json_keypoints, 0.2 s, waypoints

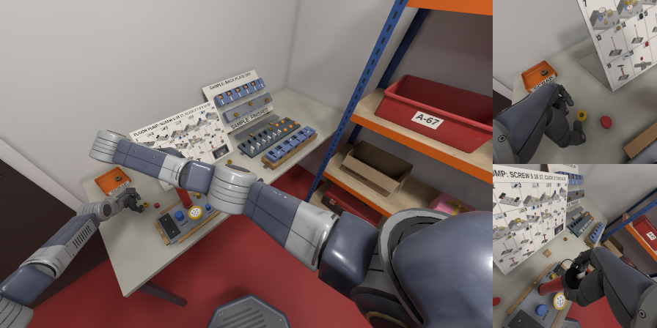R 583 95 1002, 0 0 -100, 56 -83 -1, 39, tips 15 19 124, 24 73 125, 6 74 125, -10 43 55, -22 41 51. L 647 287 783, 8 -33 -94, -97 -24 0, 20, tips 17 -22 106, 17 -71 107, 7 -43 74, -10 -40 66, -21 -39 60. Base. Camera 110 -22 1498, 64 -21 -74, -31 -95 0
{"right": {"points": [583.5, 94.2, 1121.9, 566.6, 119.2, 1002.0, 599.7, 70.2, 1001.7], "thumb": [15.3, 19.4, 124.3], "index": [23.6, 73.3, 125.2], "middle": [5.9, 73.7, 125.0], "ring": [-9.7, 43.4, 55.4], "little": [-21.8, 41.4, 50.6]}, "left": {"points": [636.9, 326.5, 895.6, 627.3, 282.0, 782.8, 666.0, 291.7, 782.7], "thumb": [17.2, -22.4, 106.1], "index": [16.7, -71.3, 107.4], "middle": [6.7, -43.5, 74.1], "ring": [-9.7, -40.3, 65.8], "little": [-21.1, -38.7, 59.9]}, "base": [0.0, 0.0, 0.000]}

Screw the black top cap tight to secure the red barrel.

{"right": {"points": [583.6, 93.9, 1121.0, 570.5, 112.8, 1001.2, 595.6, 76.0, 1000.9], "thumb": [16.3, 32.4, 121.9], "index": [23.1, 67.4, 124.2], "middle": [5.9, 67.7, 123.5], "ring": [-9.8, 43.7, 55.2], "little": [-21.4, 41.4, 50.7]}, "left": {"points": [636.7, 326.3, 895.7, 627.4, 281.9, 782.9, 665.7, 291.6, 782.8], "thumb": [17.1, -23.1, 105.7], "index": [16.5, -71.3, 107.3], "middle": [6.7, -43.5, 74.2], "ring": [-9.8, -40.4, 65.0], "little": [-20.8, -38.6, 59.9]}, "base": [0.0, 0.1, 0.000]}
